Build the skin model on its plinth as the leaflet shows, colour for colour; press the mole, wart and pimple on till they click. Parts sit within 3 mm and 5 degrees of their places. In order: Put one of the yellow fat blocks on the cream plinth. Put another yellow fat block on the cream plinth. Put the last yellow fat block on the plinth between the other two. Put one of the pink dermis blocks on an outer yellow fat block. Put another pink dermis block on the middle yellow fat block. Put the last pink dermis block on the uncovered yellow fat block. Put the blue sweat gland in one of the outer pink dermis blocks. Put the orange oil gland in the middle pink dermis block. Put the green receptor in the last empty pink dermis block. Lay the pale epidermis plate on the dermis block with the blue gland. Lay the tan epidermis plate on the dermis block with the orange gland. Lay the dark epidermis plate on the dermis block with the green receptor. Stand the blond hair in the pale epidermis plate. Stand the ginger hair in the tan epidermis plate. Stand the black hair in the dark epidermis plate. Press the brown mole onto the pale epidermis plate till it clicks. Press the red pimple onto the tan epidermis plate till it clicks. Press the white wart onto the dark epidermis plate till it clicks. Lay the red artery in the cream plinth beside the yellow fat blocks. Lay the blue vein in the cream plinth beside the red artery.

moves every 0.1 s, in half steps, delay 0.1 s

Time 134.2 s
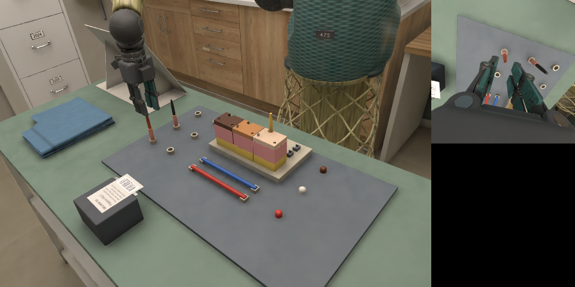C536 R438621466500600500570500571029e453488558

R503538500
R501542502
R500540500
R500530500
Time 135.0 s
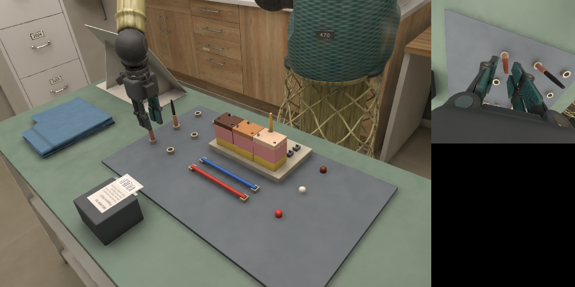C536 R438632466500600500570500571029e451492552

R500500500500500500471
hold
hold
hold
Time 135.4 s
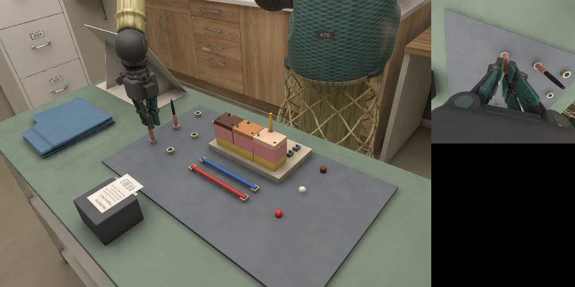C536 R438633466500600500570500571009e451492552

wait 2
R502486499
R504470499e502490516
R516456495e510482517
R534448489e520472510
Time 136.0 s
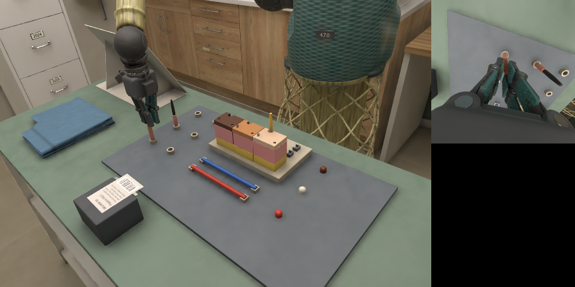C536 R439628465500600500570500571009e452490555

R561448482e532466496
R581452475e541462485
R590456470e543462478
R593456471e543464478
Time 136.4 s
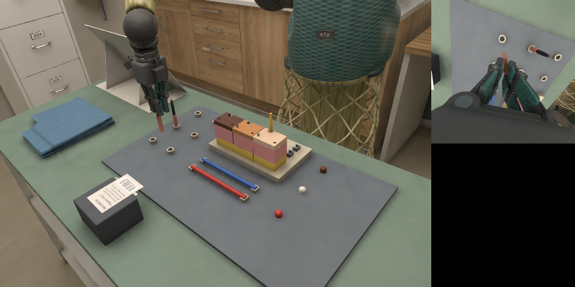C536 R450619462500600500570500571009e458484553

R593456471e544466479
R593454471e544468482
R593454471e546470481
R596456471e546470481
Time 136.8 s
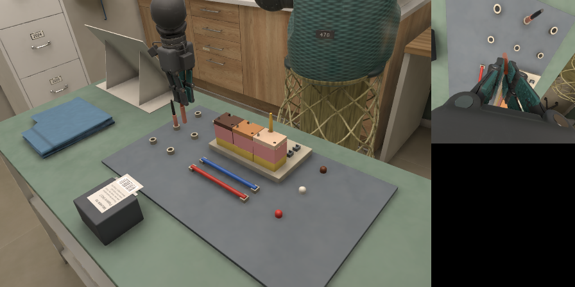C536 R470609455500600500570500571009e468476548

R596462471e546474475
R596468468e548476471
R596478468e548482467
R594486469e547484463
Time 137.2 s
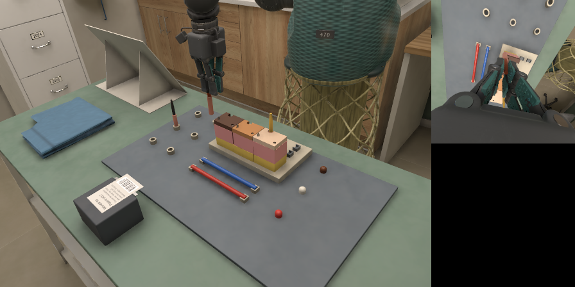C536 R491601448500600500570500571009e480469542

R584492475e541488465
R569498479e533494470
R551508485e522500473
R534514489e516502475
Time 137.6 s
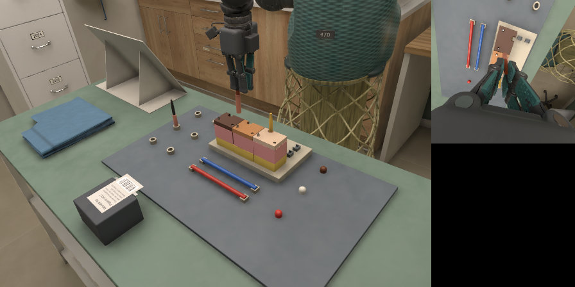C536 R510599443500600500570500571009e490466534

R518518494e508504481
R508518497e502506486
R503510500e500504493
Re499500498
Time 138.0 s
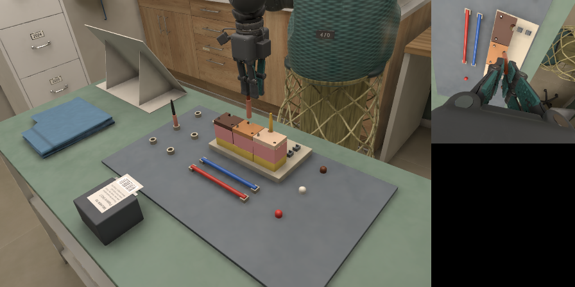C536 R515602441500600500570500571009e492467530

R500500500
R500500500
hold
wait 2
R500506500
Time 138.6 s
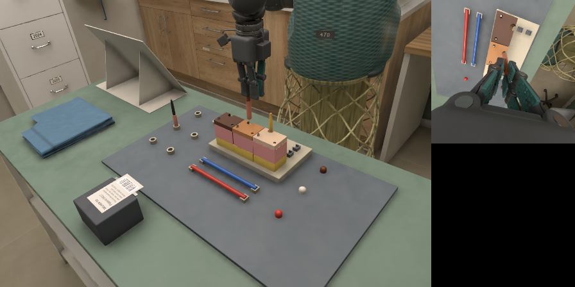C536 R515603441500600500570500571009e492467530

R500512500
R500516500
R500518500
R500520500
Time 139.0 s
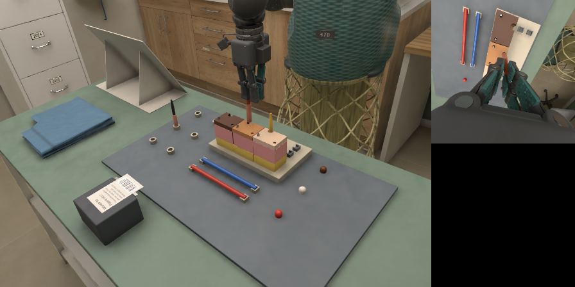C536 R515606441500600500570500571009e492468528

R500522500
R502532499
R502544499
R501546502
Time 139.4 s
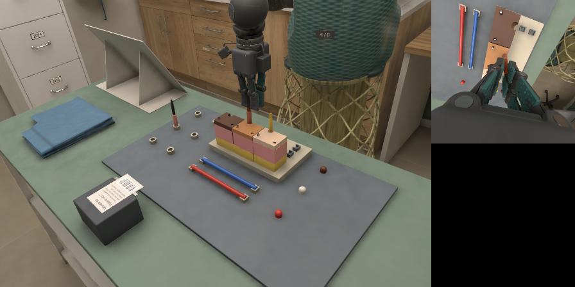C536 R515613441500600500570500571009e493470522

R500538500
R500526500
R501516502
hold
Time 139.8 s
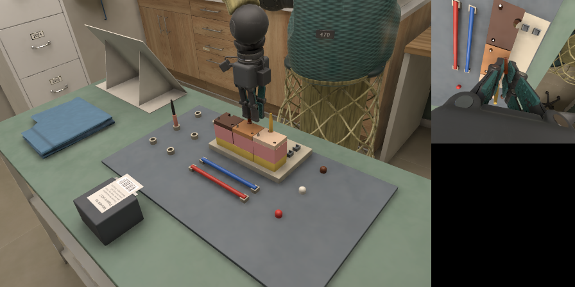C536 R515620441500600500570500571009e493472519

hold
hold
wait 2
R500500500500500500515
hold
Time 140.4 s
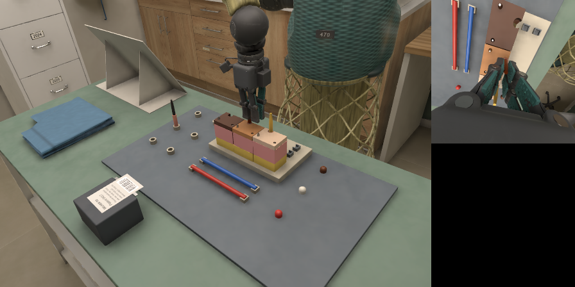C536 R515620441500600500570500571009e493473518

hold
hold
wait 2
R502488499
R500474500
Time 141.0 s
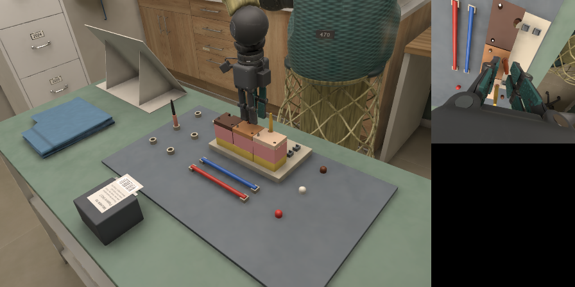C536 R515620441500600500570500571024e493473518

R497452502
R490438507500500500505e483482550
R470450523
R446474538
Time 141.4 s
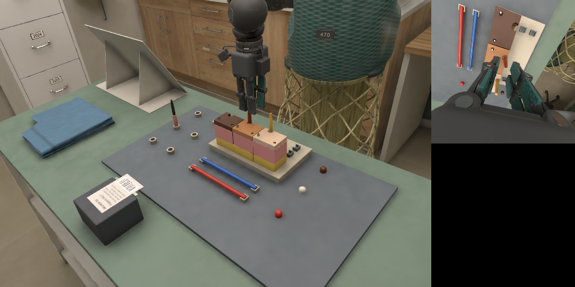C536 R514611442500600500570500571026e492469525

R429494548
R423506555
R420510557
R419512558
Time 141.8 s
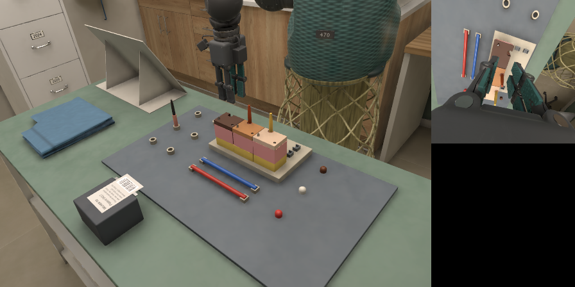C536 R497608453501600499570500571029e481469542

R419514558e454512559
R420514557e455514561
R420514557
R420512557
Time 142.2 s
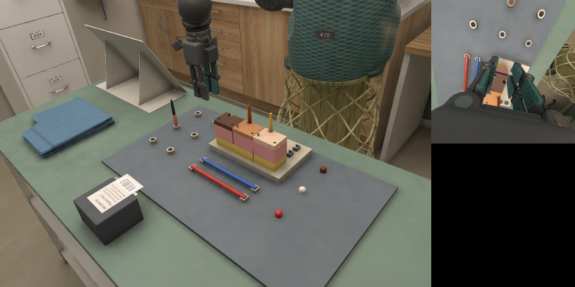C536 R482611465501600499570500571029e473471552

R423512555
R428512551
R439510543
R451510534e478512534
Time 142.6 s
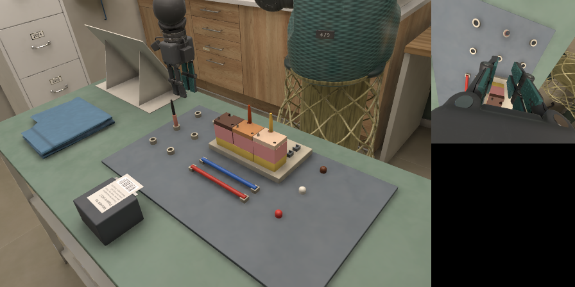C536 R463614478501600499570500571029e464475568

R464516525e482512519
R475522516e488510504
R486522508
R497516502
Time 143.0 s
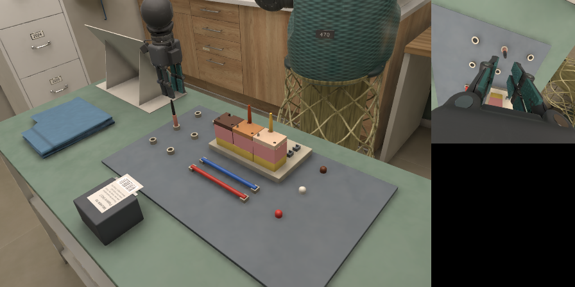C536 R456617483501600500570500571029e461478571

R501508502
hold
hold
hold
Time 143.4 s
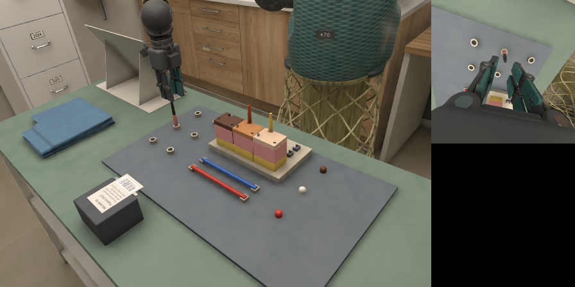C536 R455620483500600500570500571029e460478569

R502500499
hold
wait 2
R500506500
R502516499
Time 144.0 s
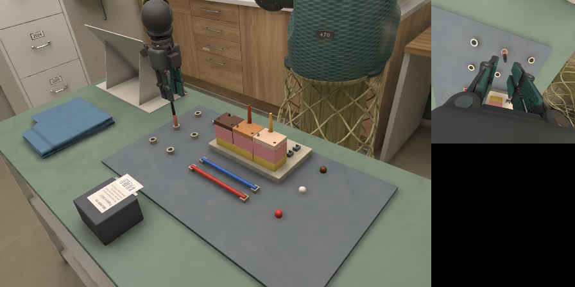C536 R456620483500600500570500571029e460478569

R502528499
R502538499
R500542500
R500538500
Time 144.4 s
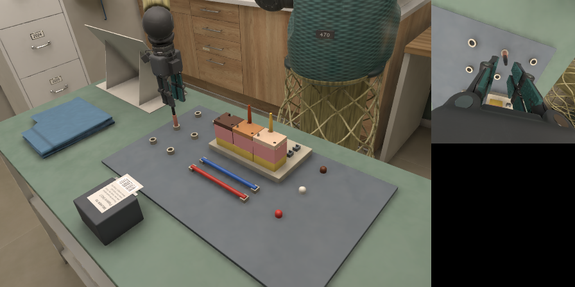C536 R456626483500600500570500571029e459480565

R502528499
R502518499
hold
hold
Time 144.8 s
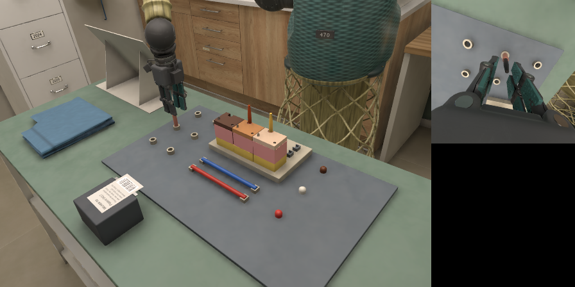C536 R456632483500600500570500571029e458482559

R501500502500500500471
R503500500
Re497502502
hold
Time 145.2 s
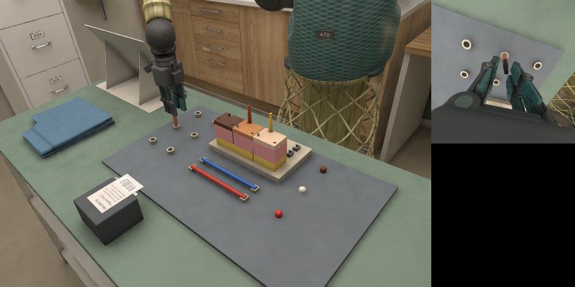C536 R456633483500600500570500571017e458482559

hold
hold
hold
hold
R500486500
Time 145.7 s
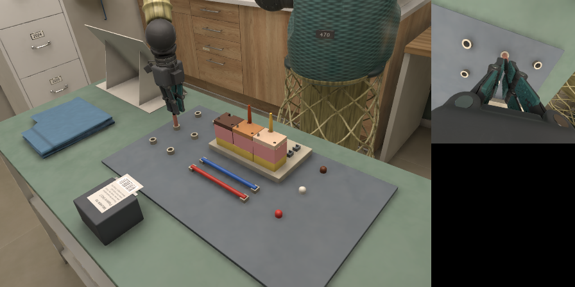C536 R456633483500600500570500571009e458482559

R502470499
R514456492
R531446482
R552446466e531472494
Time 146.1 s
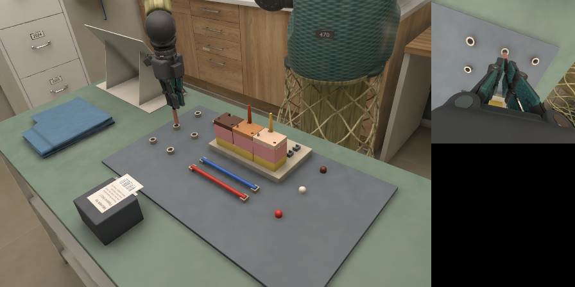C536 R458626482500600500570500571009e459480563

R571450455e536474478
R579454451e540474470
R580454450500500500500e540474470
R580452450e538476471
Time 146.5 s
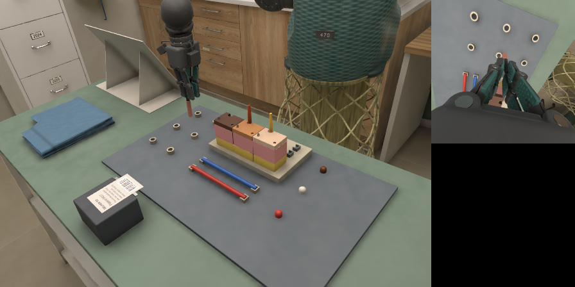C536 R475613471499600500570500571009e470472557

R580452450e538478471
R579452449e537480473
R574456452
R563462461
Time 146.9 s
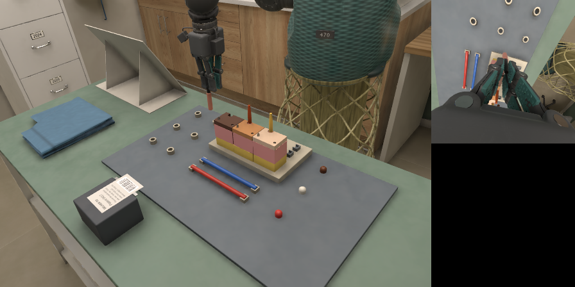C536 R490604461499600500570500571009e478468552

R552472469
R541492475
R532508479
R516518488
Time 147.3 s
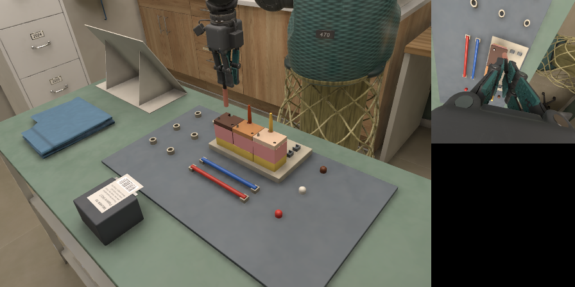C536 R501600455500600500570500571009e484465546

R505518496
hold
R500502500
hold
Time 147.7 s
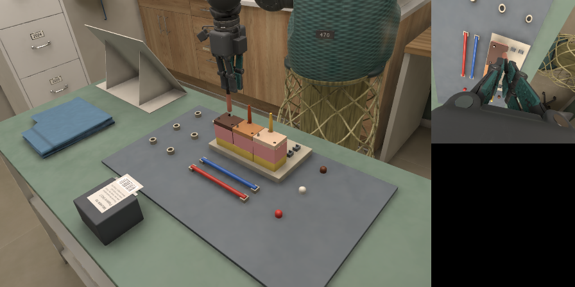C536 R502603454500600500570500571009e485466542

hold
hold
hold
hold
R501506502499500498500
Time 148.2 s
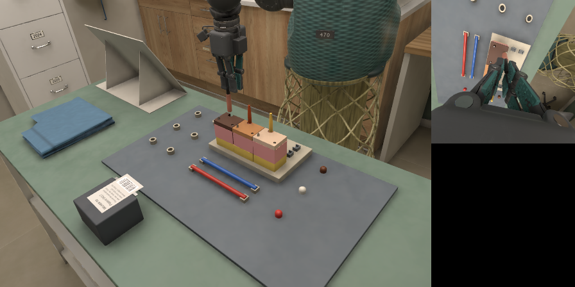C536 R502603453500600500570500571009e485466542

R501512502
R500516500499500498500
R500518500
R501520502
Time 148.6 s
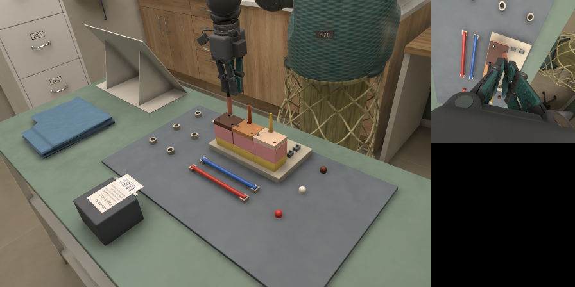C536 R502606453501600499570500571009e484467541

R501522502
R500534500
R500544500
R502544499
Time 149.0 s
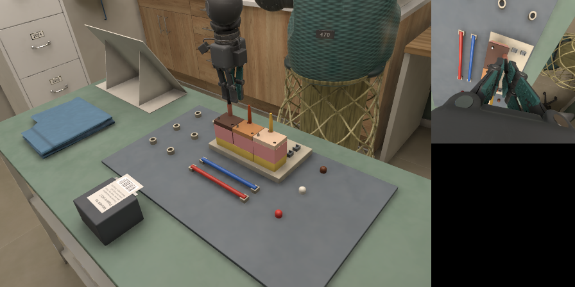C536 R502612454501600499570500571009e484468537

R502536499
R501526502e494512482
R501516502e493510490
Re496504495
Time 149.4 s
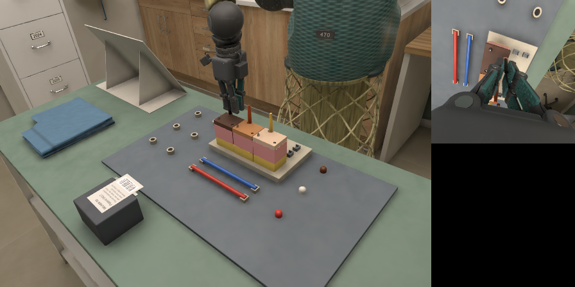C536 R502620454501600499570500571009e484471531

hold
hold
R500500500
hold
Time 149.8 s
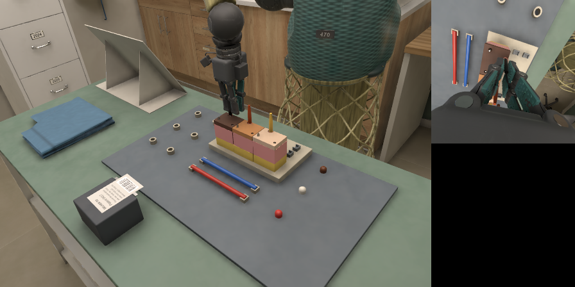C536 R502620454501600499570500571009e483472531

hold
hold
R502500499500500500515
hold
hold
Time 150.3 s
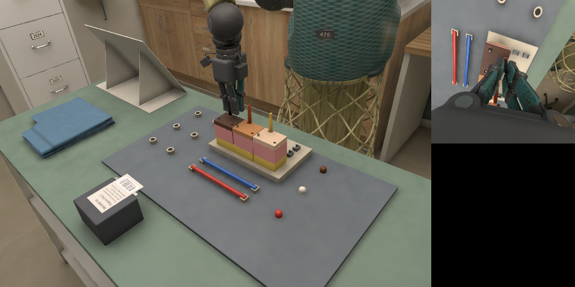C536 R502620454501600499570500571009e483472531

hold
R501498502
hold
hold
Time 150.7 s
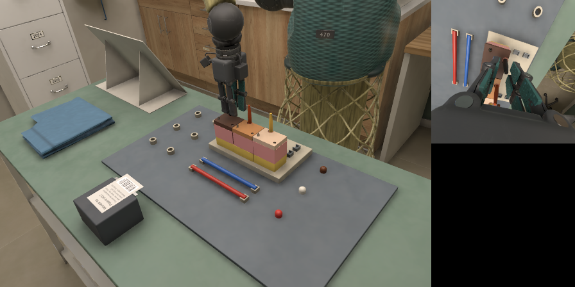C536 R502620454501600499570500571024e483472531

R500500500
hold
R500498500
R500488500
R502472499
R506450495500504500500
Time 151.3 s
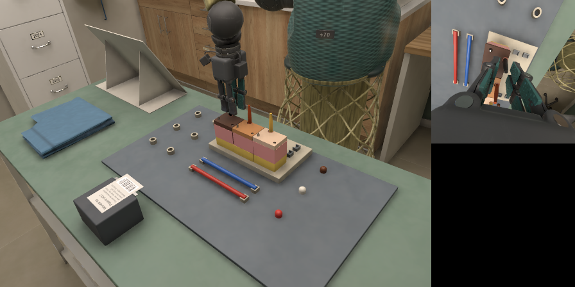C536 R502617454501600499570500571024e483471533

R514438492500508500500
R511458494e488498527
R503486498e454522519
Re441534514
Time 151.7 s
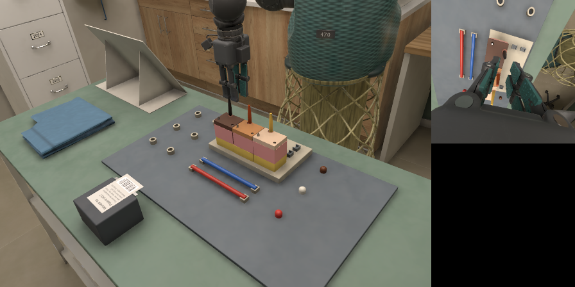C536 R504608453501600499573500569024e483468538

R497502500e442538513
Re442540513
Re442542513
Re444544512
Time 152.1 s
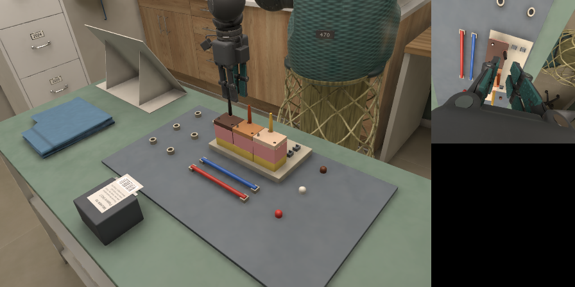C536 R504608452501600499573500569024e471476541

R505500496502504499508e454542505
R533494478502522499500e499512476
R562488456500542500500e551478445
R581490442501554502500e582464426
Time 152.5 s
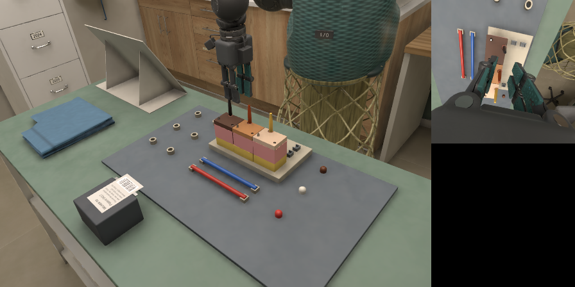C536 R508608449502600499580499560032e464483541

R587496440501558502500e593466421
R583500441500558500500
R581504442500558500500
R580518443500554500500
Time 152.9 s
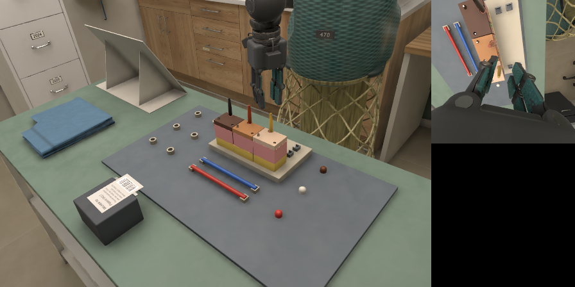C536 R526607436501600500598499520032e483475524

R577536445500552500500
R566558451499546498500e580516423
R555572459499538498500e570528423
R551580465499536498500e571532425
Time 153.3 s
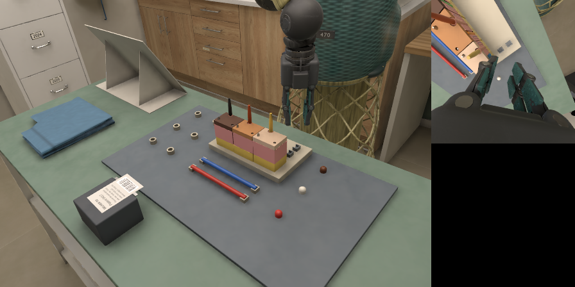C536 R542617425501600500599500483032e505475506

R551578465497536500500e573536428
R545574467498532501500e568536437
R538566471498528501500e559536446
R527556480497520500500e545532457
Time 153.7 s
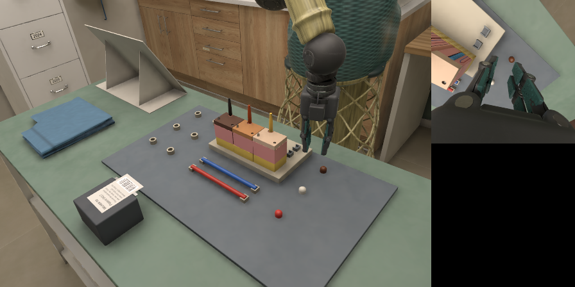C536 R552633417500600500591500458032e520483490

R518548487497514500500e530528467
R508534494e516520478
R502522499e508514487
R500510500500500500500e504506495
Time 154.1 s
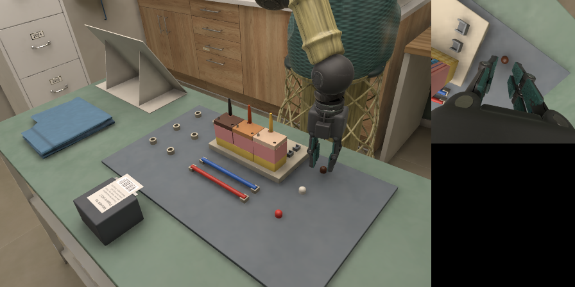C536 R556643414500600499587500450032e527489482

Re502502499
R500498500
hold
hold
R499506498
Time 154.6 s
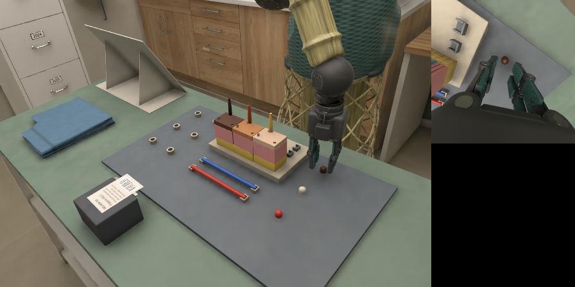C536 R556644414500600500587500450032e528490482

R499514498
R500524500
R500528500
R500524500
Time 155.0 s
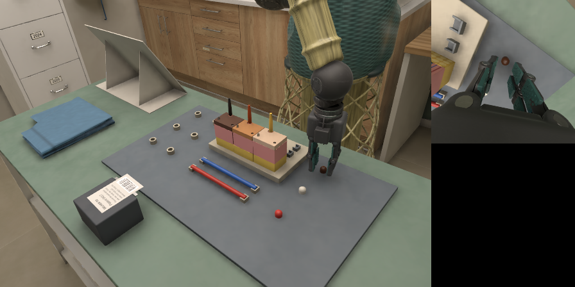C536 R556647414500600500587500450032e528492480

R500514500
R501506502
R501502502
hold
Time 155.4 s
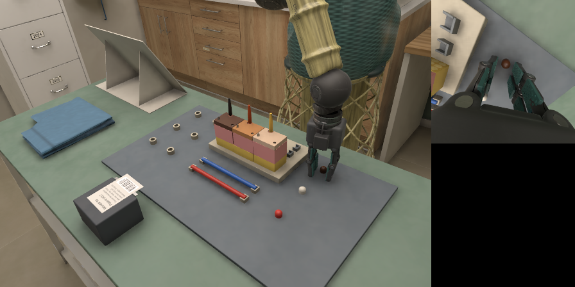C536 R556650414500600500587500450032e529494478

R500500500500500500477
hold
hold
hold
